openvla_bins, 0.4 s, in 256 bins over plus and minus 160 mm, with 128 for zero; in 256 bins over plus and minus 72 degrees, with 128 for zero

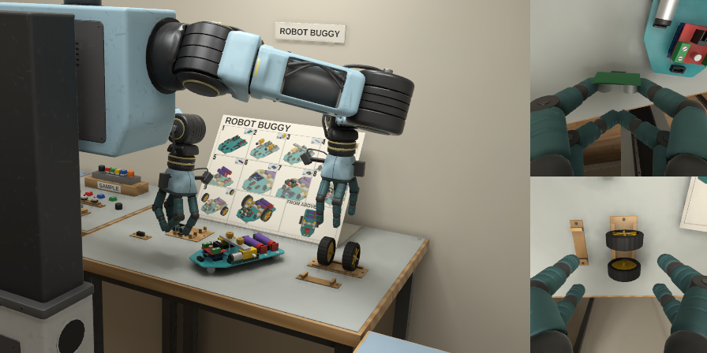R 155 81 1307, -5 97 25, 45 -20 87, 80, tips 19 -48 131, 19 48 131, -19 48 131, -19 -48 131. L -204 113 1330, -15 98 15, 70 21 -68, 34, tips 19 24 130, 19 -27 132, -19 -5 125, -19 5 125. Base. Camera 534, 4 -97 -25

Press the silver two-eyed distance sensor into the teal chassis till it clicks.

128 128 128 128 128 128 184 128 128 128 128 128 128 128 128 128 128 128 128 156 144 99 128 137 130 46 128 128 128 128 128 128 128 128 128 128 128 128 128 128 128
